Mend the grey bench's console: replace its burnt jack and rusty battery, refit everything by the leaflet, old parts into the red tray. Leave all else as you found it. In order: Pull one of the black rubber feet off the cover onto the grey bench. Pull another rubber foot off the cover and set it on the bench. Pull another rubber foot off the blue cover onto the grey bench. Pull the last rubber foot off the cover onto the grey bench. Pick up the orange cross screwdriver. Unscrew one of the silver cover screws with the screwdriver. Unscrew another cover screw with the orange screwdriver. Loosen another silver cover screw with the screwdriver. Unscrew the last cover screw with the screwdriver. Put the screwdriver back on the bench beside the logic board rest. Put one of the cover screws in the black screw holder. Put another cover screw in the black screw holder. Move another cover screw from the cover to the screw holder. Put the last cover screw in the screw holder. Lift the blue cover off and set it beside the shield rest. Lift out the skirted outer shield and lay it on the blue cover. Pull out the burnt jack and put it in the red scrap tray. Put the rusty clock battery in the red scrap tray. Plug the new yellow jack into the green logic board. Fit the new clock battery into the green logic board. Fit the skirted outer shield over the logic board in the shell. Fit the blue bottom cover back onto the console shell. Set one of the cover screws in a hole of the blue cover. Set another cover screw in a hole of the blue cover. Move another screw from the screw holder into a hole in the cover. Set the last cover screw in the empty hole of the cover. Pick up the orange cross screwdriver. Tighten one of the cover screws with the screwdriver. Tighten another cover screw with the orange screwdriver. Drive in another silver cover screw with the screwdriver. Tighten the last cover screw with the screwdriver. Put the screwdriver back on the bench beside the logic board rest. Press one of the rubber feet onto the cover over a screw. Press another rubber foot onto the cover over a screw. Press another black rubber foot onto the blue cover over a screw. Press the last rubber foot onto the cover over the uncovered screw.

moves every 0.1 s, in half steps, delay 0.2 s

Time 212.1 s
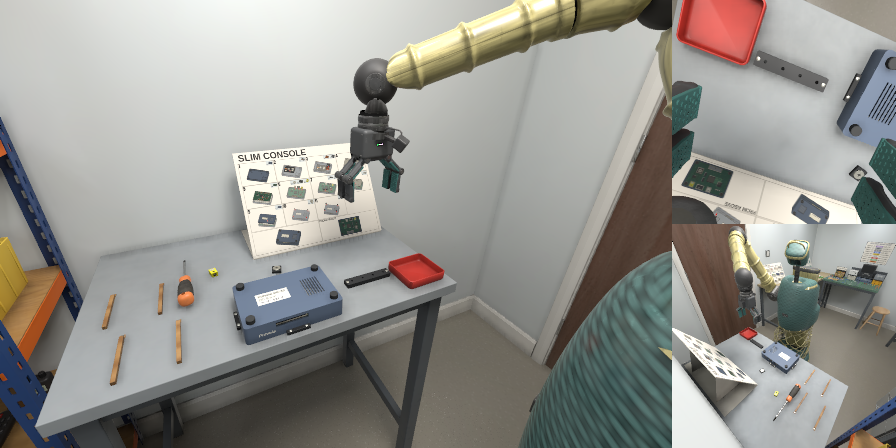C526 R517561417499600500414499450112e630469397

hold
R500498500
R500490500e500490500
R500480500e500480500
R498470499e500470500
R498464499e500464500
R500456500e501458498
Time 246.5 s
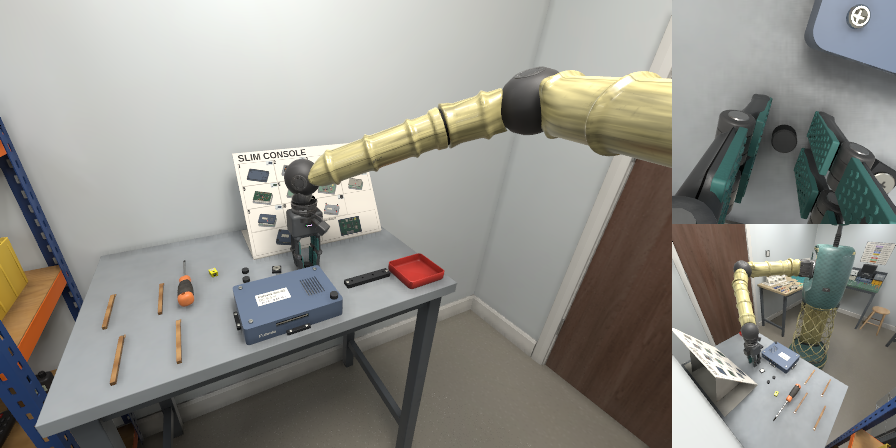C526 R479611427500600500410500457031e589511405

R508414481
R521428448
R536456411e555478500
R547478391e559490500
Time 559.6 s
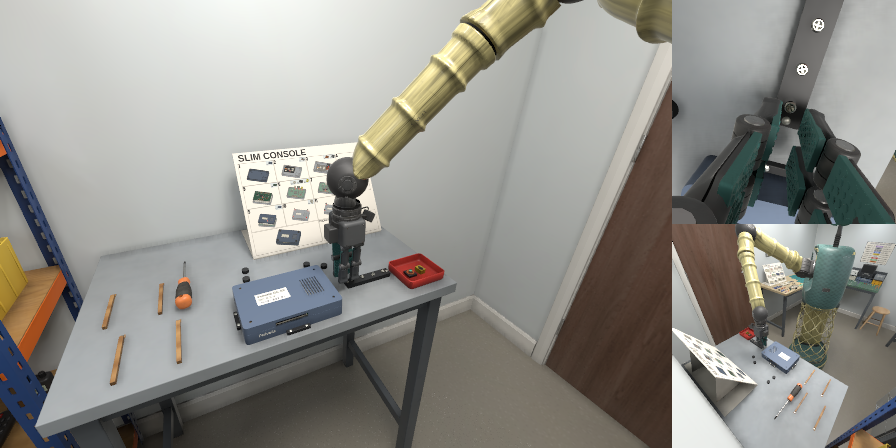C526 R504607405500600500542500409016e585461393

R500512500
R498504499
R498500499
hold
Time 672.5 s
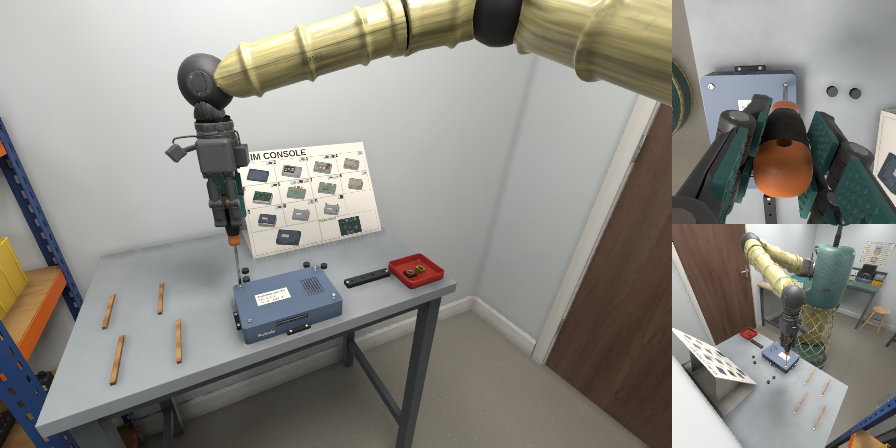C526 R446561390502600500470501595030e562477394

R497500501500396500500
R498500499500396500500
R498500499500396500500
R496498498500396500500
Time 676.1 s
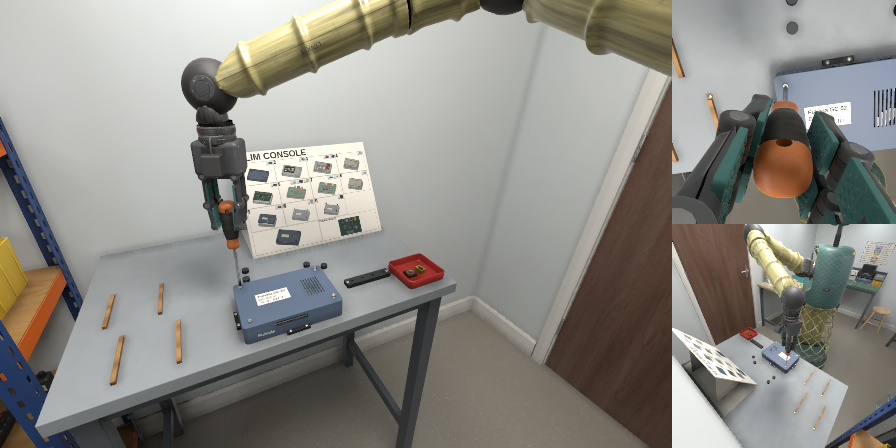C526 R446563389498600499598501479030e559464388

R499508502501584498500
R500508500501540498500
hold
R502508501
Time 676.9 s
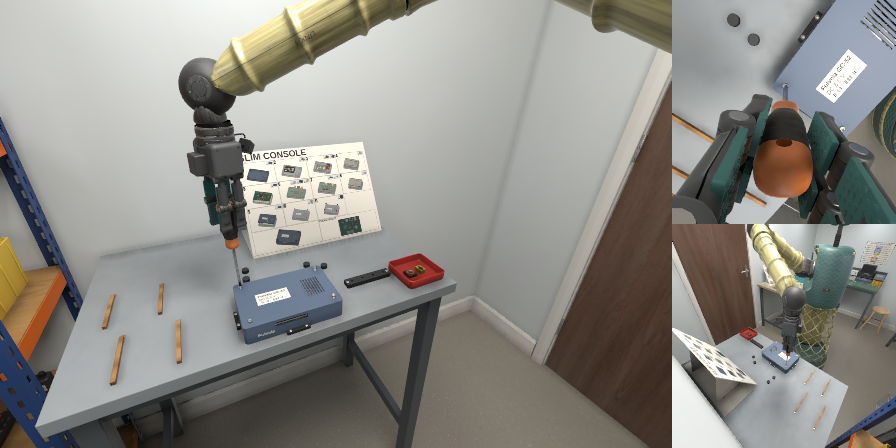C526 R445563389498600499572501431030e557458384

R503490499500412500500
R504498497500398500500
R503502499498394499500
R502500501498394499500
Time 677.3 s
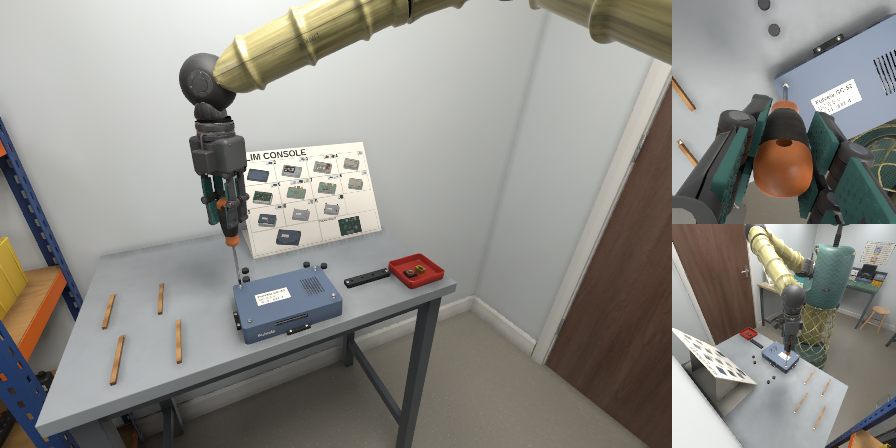C526 R446561389499600499599501483030e559463388

R502500501500396500500
R503498499500396500500
R503498499500396500500
R501498503500396500500
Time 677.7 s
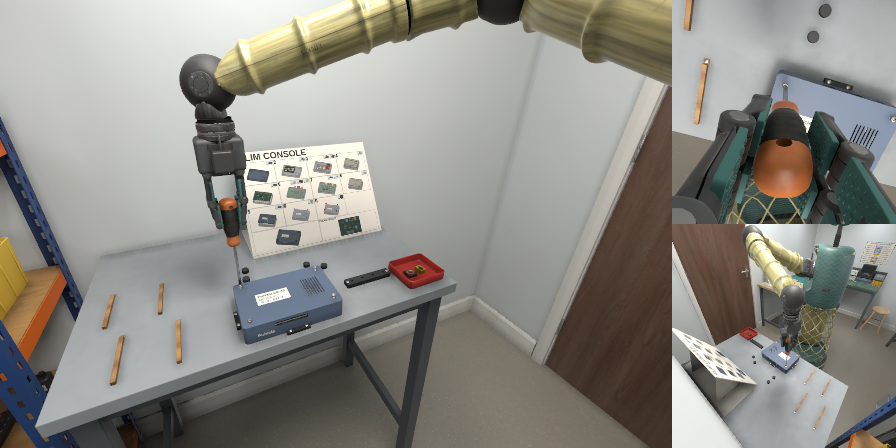C526 R446561389500600498581501558030e561470391

R499500502500394500500
R499500502498394499500
R499498502500396500500
R499500502500396500500
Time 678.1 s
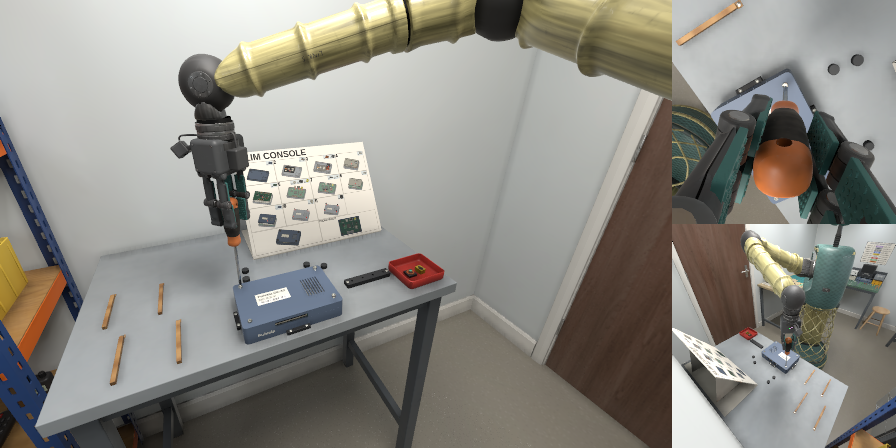C526 R447561390502600499516501599030e562475393

R499500502500396500500
R497498501500396500500
R497500501500396500500
R496500498500394500500e501524507
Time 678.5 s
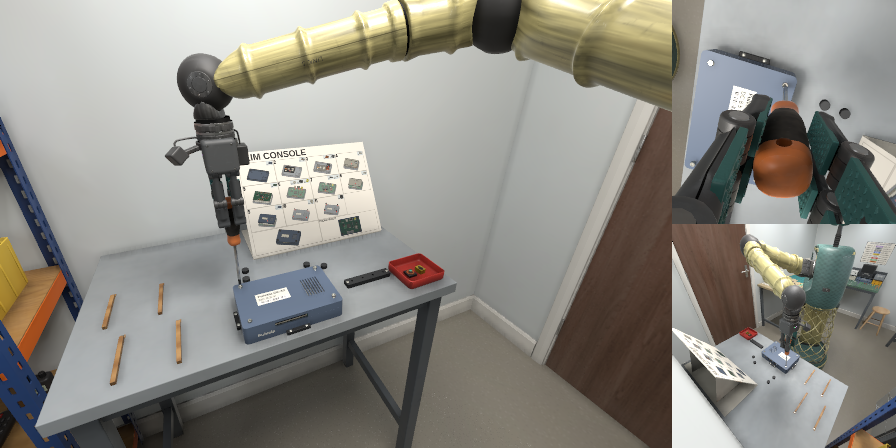C526 R446561391502600501443500582030e563479395

R496500498501396498500
R498500499501396498500
R496498498498394499500
R496498498498396499500
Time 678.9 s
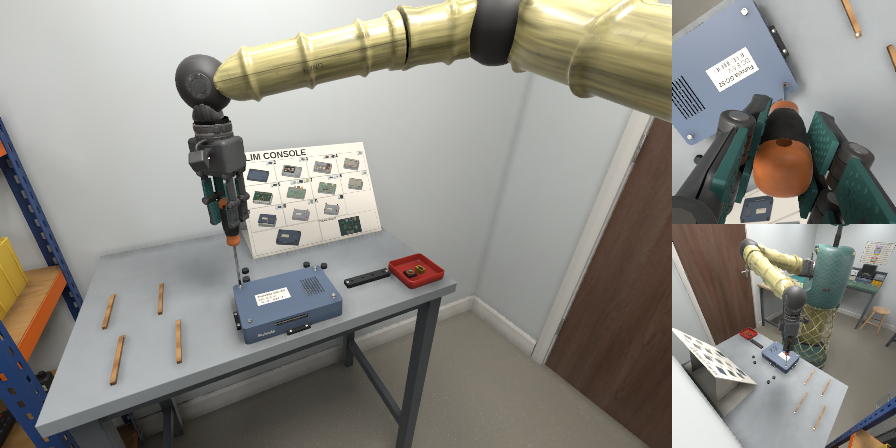C526 R446561391501600502402501518030e563483396

R496500498500396500500
R497502496500394500500
R497506496500396500500
R497510496500398500500
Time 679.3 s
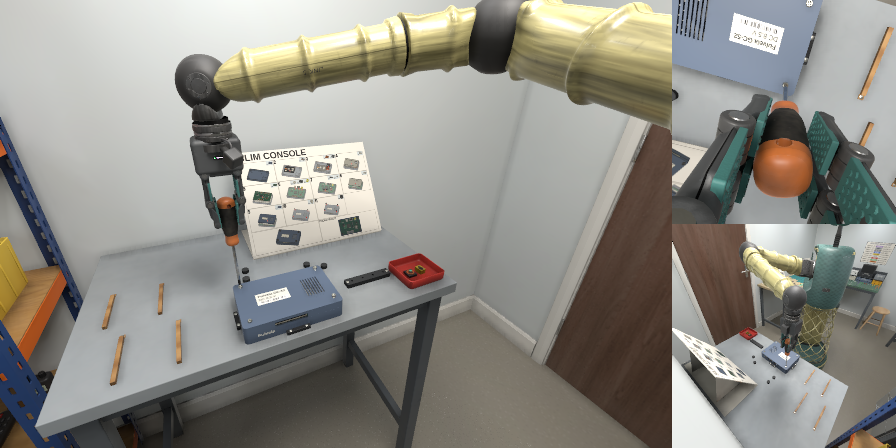C526 R445562390500600502418501443030e564486397

R499512497500436500500
R500510500500516500500e501510503
R502510501499578502500
R501510503499602502500
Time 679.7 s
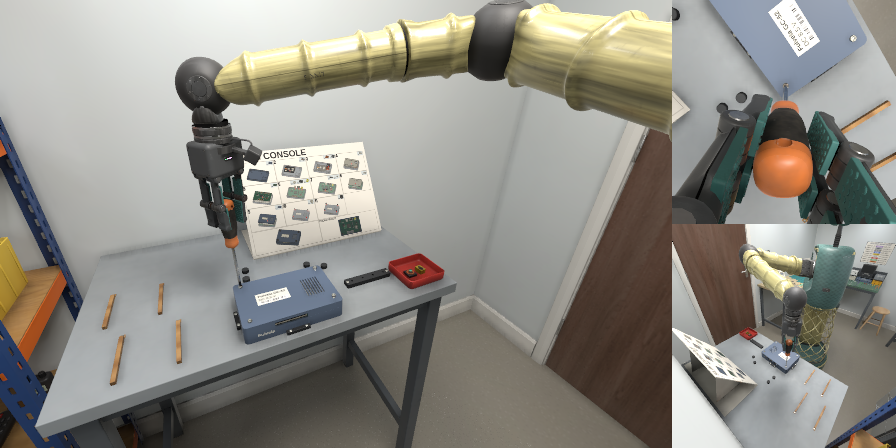C526 R445562390499600502445501417030e563488397

R502508501500606500500
R502508501500606500500
R502508501502608501500
R504508502500606500500
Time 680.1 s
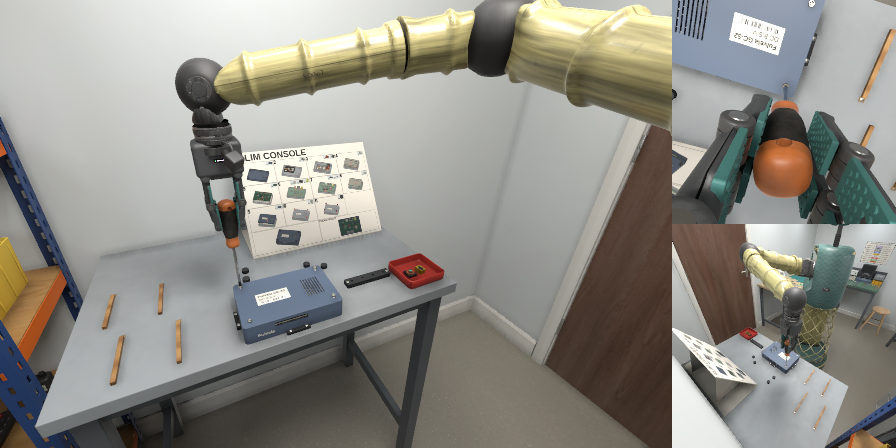C526 R445563390501600502405501468030e563486397

R503508499500606500500
R503508499502608501500
R504508497502606501500e501492498
R503508499500606500500
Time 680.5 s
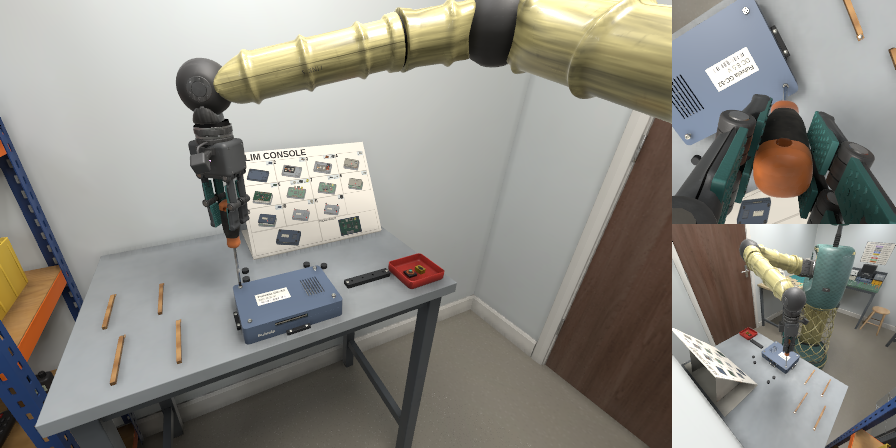C526 R446563390502600501415501552030e562482395

R503508499500608500500
R501508498500608500500
R502508496502608501500
R502508496502606501500
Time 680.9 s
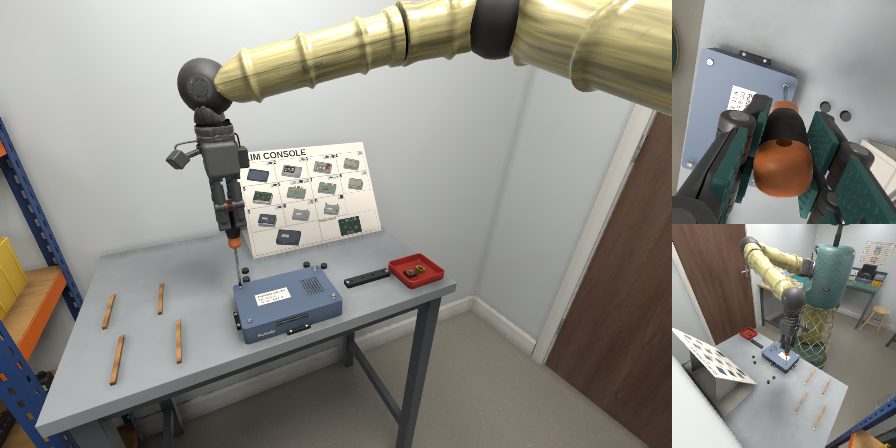C526 R446563390502600499476501597030e562479395

R501508498500606500500
R499508497500606500500
R499508497502608501500
R497508496503608499500
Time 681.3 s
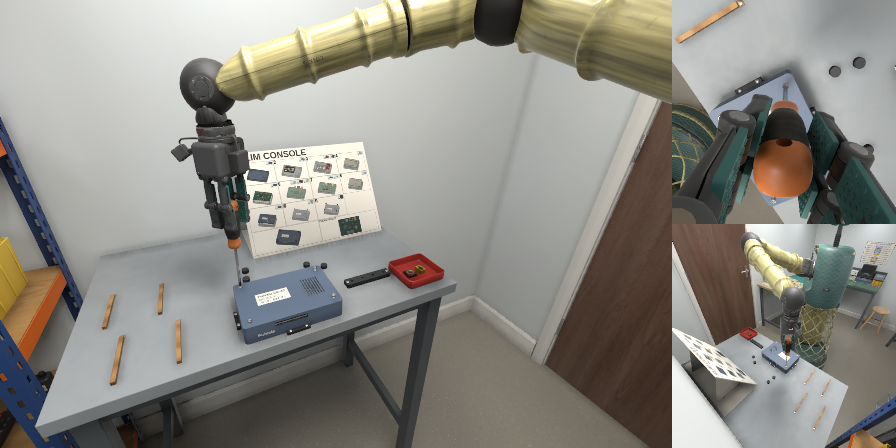C526 R447563390501600498551501586030e562474393

R497508496500606500500
R498508499500606500500
R498508499502606501500
R496508498503608499500
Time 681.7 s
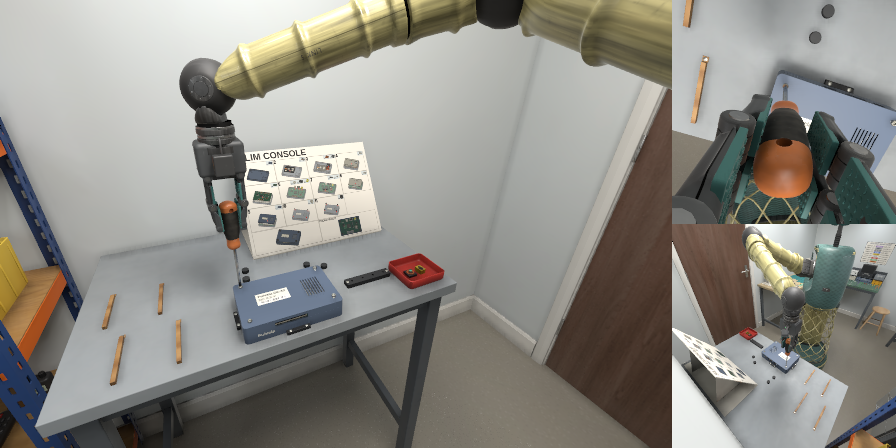C526 R446563389499600498597501526030e560468390

R496508498503608499500e488476484
R497508501502608501500e491474484
R499508502500600500500
R499508502500562500500
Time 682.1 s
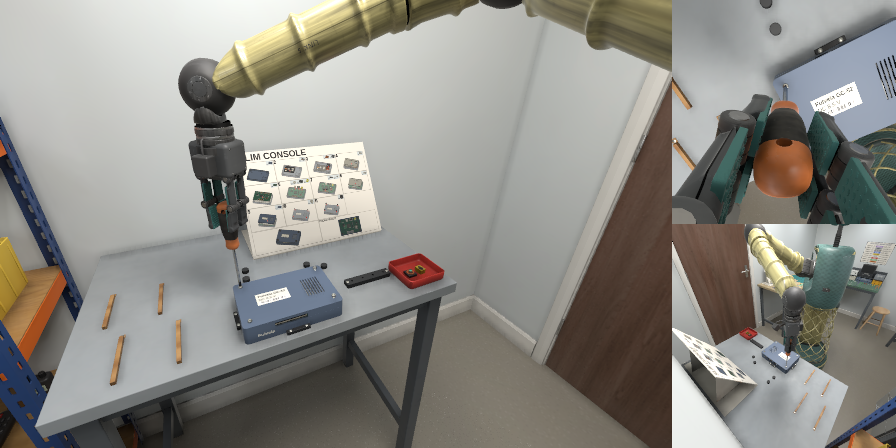C526 R445563389498600499587501450030e558462387

R500508500501524498500
hold
hold
R502498501500480500500
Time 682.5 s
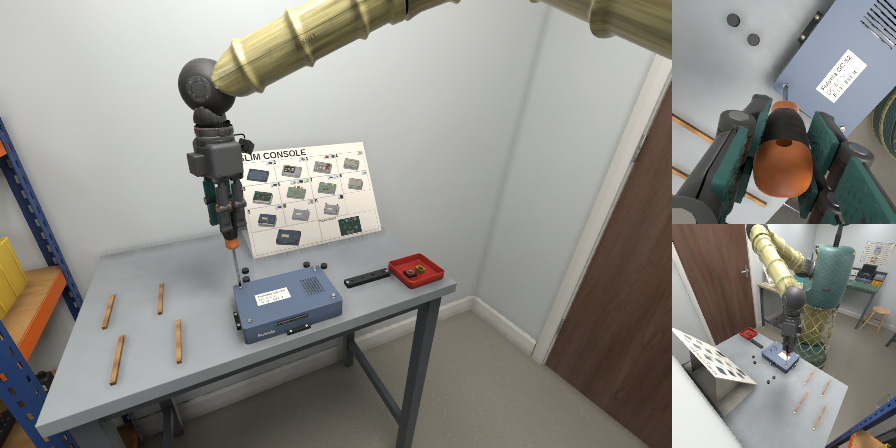C526 R445563389498600500570501428030e557460385

R503490499500454500500
R503490499500428500500
R504494497500408500500
R503498499500398500500
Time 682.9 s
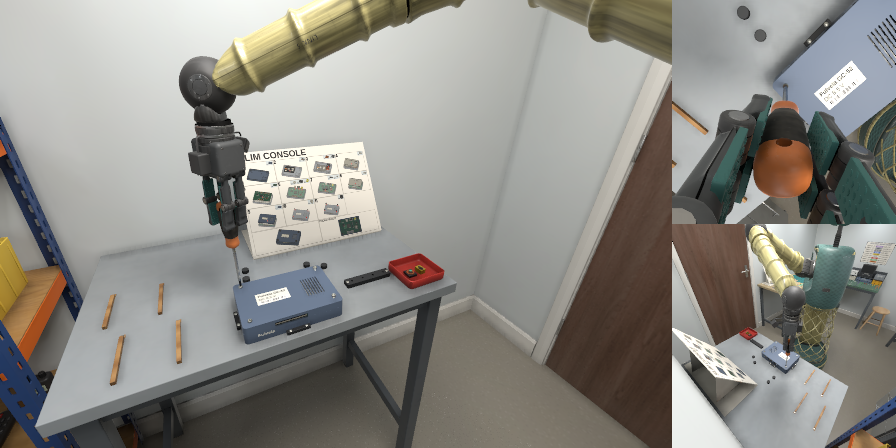C526 R446562389498600499589501454030e559462387

R500498500498394499500
R502500501498396499500
R503500499500396500500
R503500499500396500500
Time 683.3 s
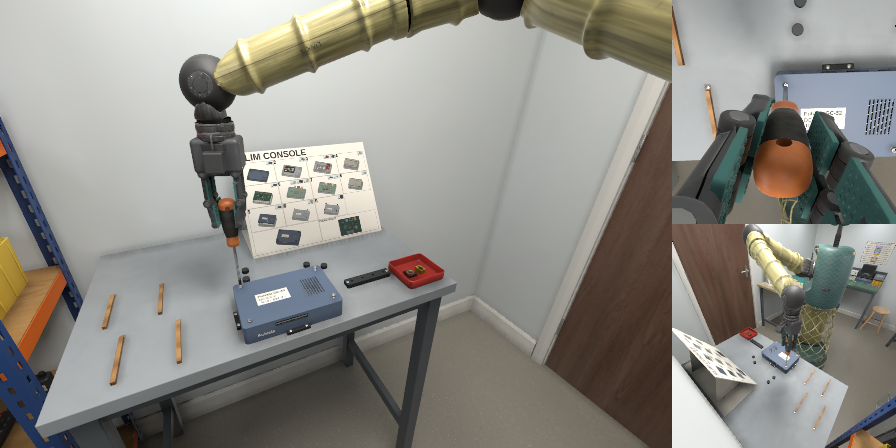C526 R446561389500600498596501528030e561468390

R502498501500396500500
R501500503500396500500
R501500503500396500500
R499498502498394499500
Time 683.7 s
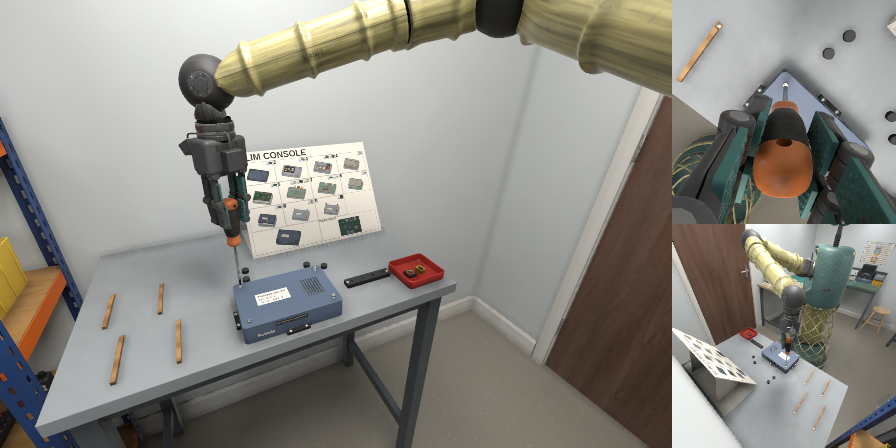C526 R447561390501600499548501588030e562474393

R497498501498394499500
R499500502500396500500
R499500502500396500500
R499500502500396500500
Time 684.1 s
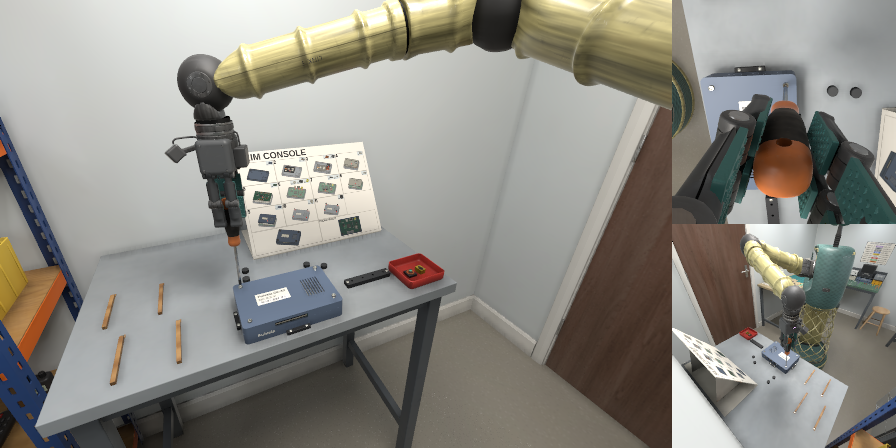C526 R446561390502600500472501596030e562478394

R496498500500396500500e502524508
R496498500500394500500
R498500499500394500500
R496498498500396500500
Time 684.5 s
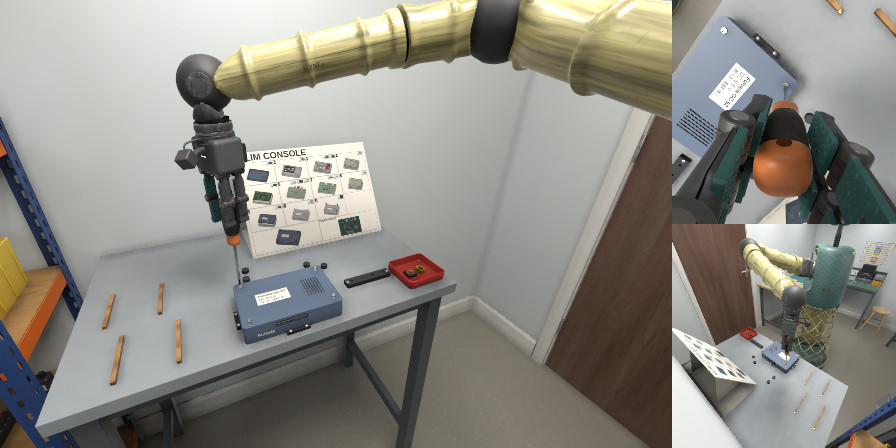C526 R446561391501600501413501549030e563483396

R497500496501396498500
R496500498501394498500
R496500498498394499500
R497502496498396499500
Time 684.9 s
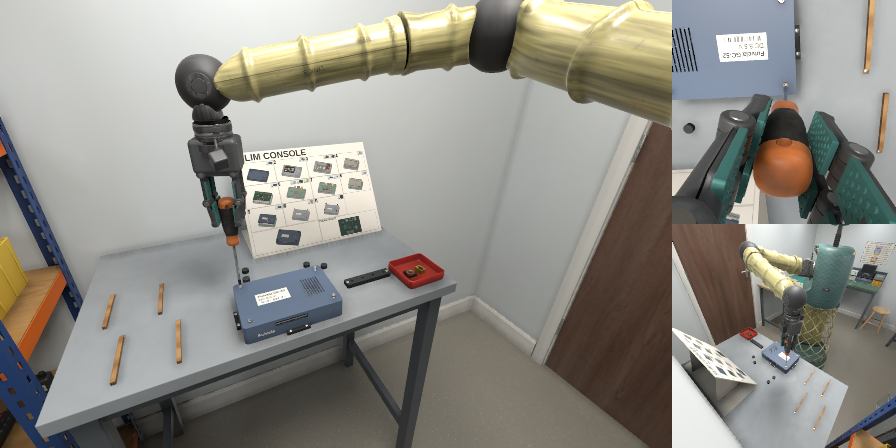C526 R445562391500600503404501473030e563485397

R497508496500396500500
R500514496500398500500e505528507
R501512498500458500500e504518505
R500508500499540502500
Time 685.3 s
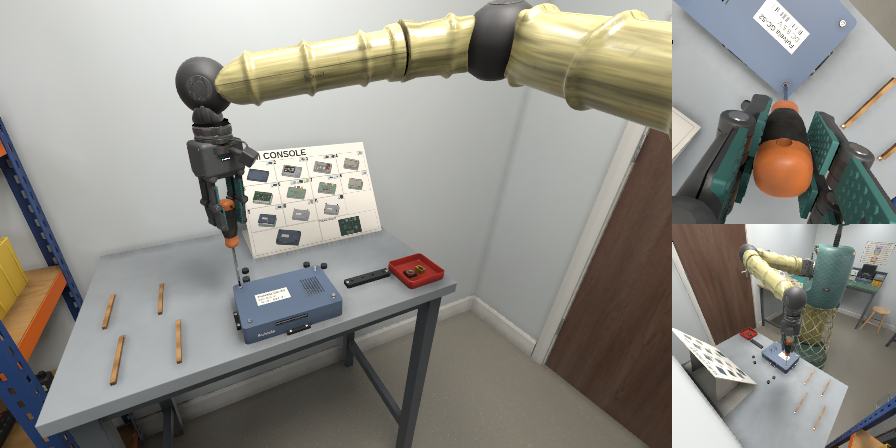C526 R445563390499600502450501414030e564489398

R501508503499592502500
R500508500500604500500
R502508501500606500500
R502508501500608500500
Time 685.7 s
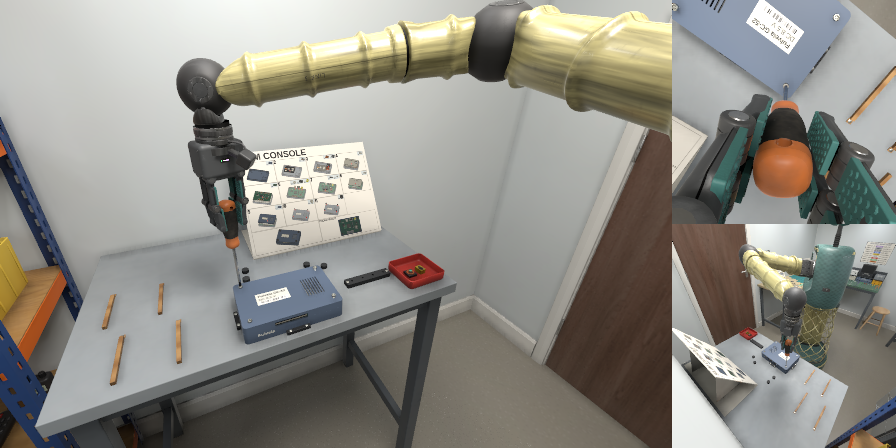C526 R445563390500600502415501447030e563488397

R502508501499608502500
R503508499500606500500
R503508499500606500500e501494498
R503508499500606500500
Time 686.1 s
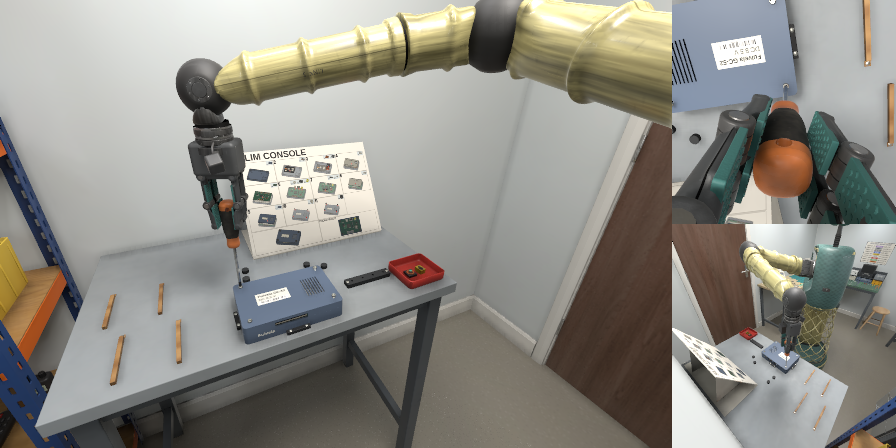C526 R446563391501600501402501522030e563484396

R503508499500608500500
R502508496502608501500
R502508496502608501500
R501508498500606500500
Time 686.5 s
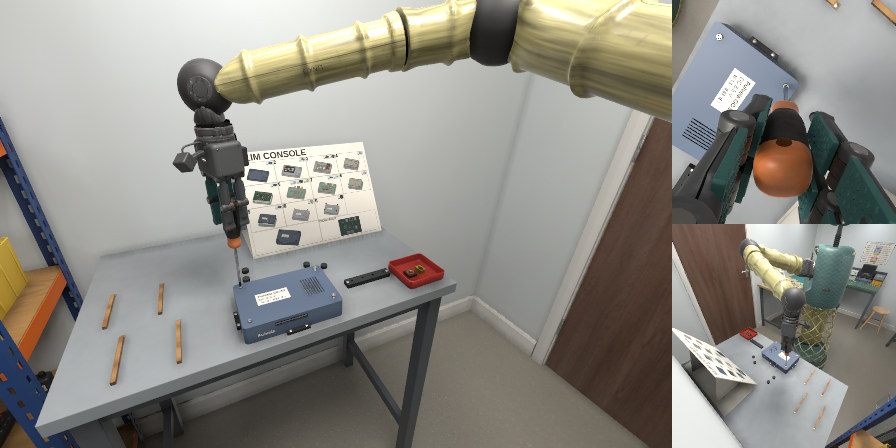C526 R446563390502600500446501584030e562481395

R501508498500606500500
R502508496502606501500
R500508496502606501500
R499508497500608500500
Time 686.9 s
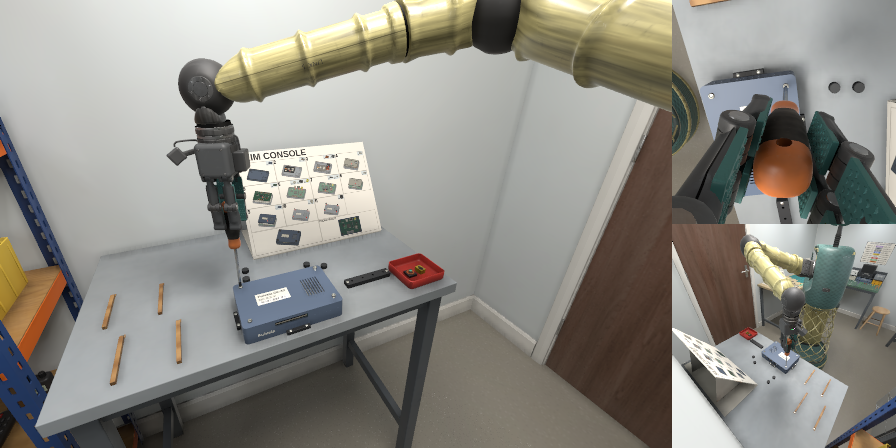C526 R447563390501600499520501598030e562477394

R498508499500608500500e495484493
R497508496500606500500e495484493
R497508496502606501500
R496508498502608501500
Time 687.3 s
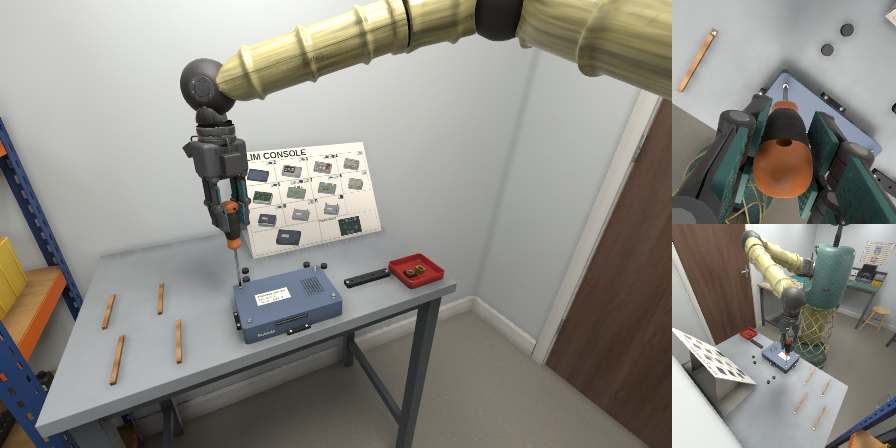C526 R446563389500600498583501556030e562473392

R498508499500608500500
R497508501500606500500
R498508499503608499500
R496508500503610499500
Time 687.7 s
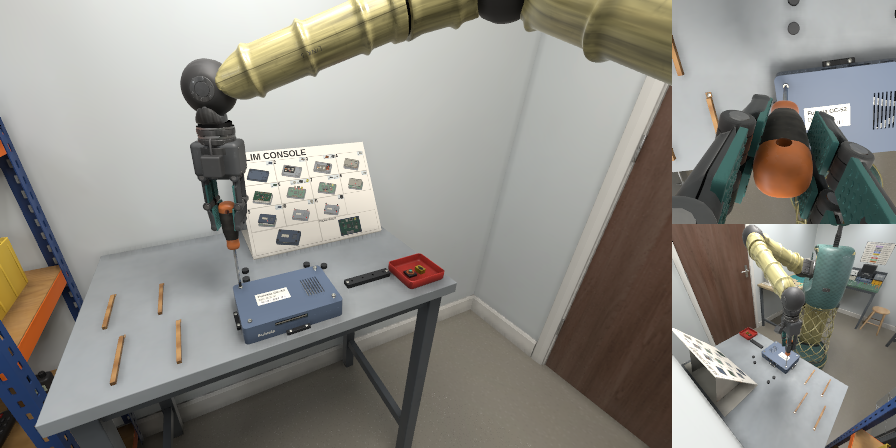C526 R446563389498600498598501482030e560467389

R497508501501592498500
R499508502501550498500
hold
hold
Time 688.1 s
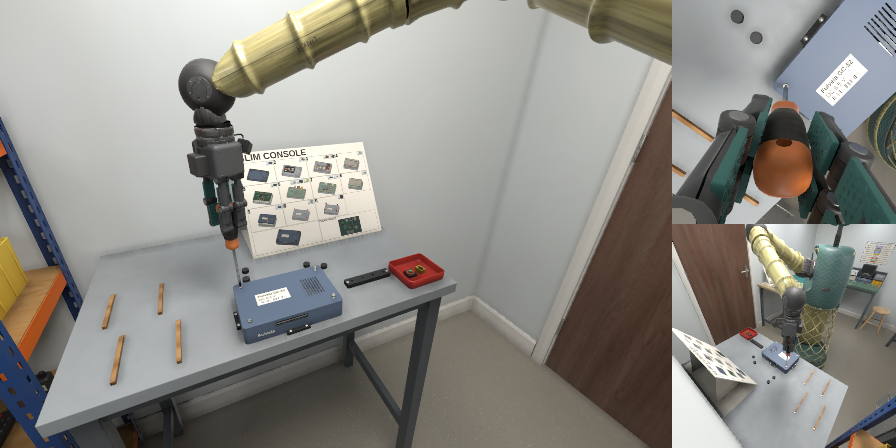C526 R445563389498600500570501429030e557461386

R503498499500480500500
R503490499500456500500
R503488499500428500500
R503494499500408500500
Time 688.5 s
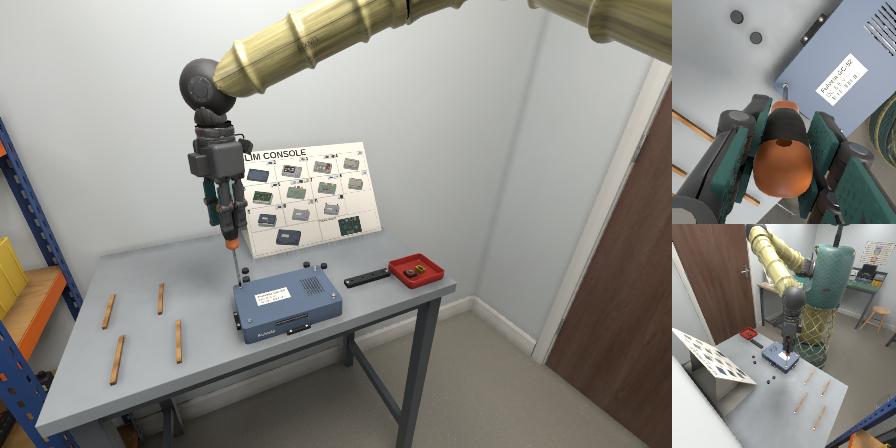C526 R445562389498600499580501441030e559462387

R502498496498398499500
R503500499498396499500
R502500501500396500500
R502500501500396500500
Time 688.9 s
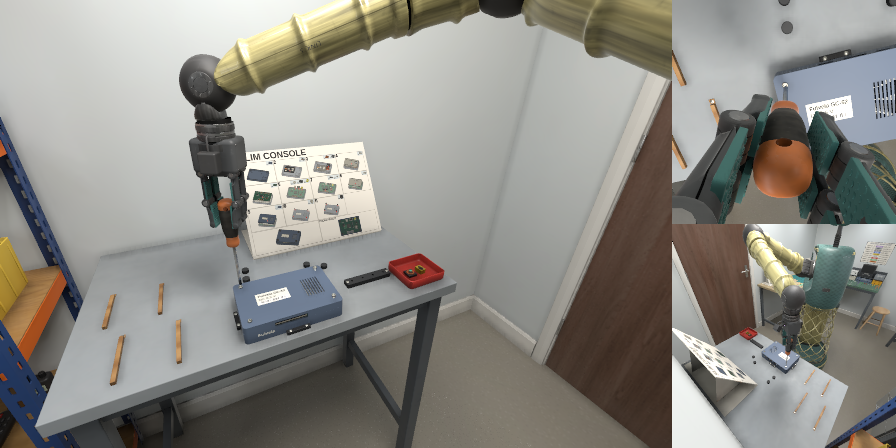C526 R446562389499600498600501499030e560466389

R502498501500394500500
R502498501500394500500
R502500501498396499500e505530512
R499500502500396500500
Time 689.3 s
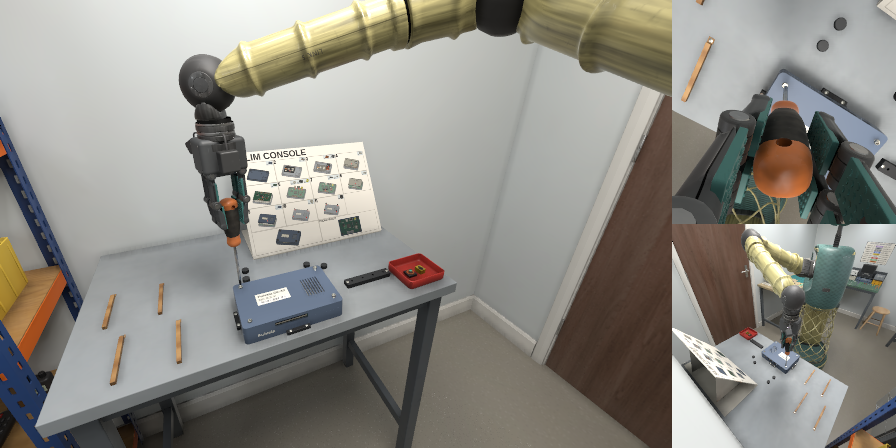C526 R447562389501600498564501577030e562473393

R499500502500396500500
R499498502500396500500
R499498502498396499500
R499500502498396499500
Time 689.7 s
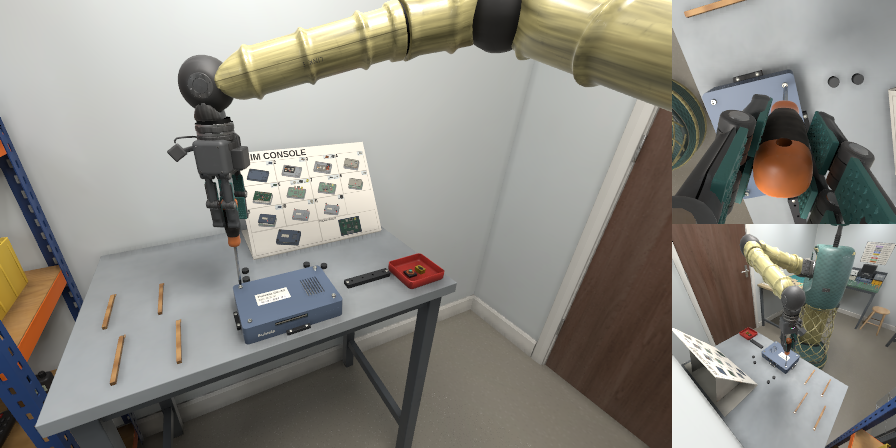C526 R447561390502600500492501600030e563478394

R497500501500396500500
R496500500500396500500
R496498498500394500500
R496500498500394500500
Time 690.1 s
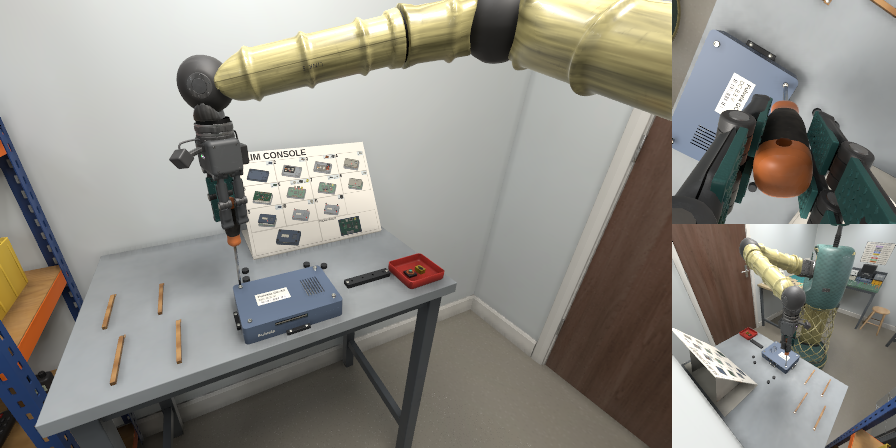C526 R446562391502600501424501565030e563482396

R496498498500396500500
R498500499500396500500e503520506
R496500498500396500500
R496500498500396500500
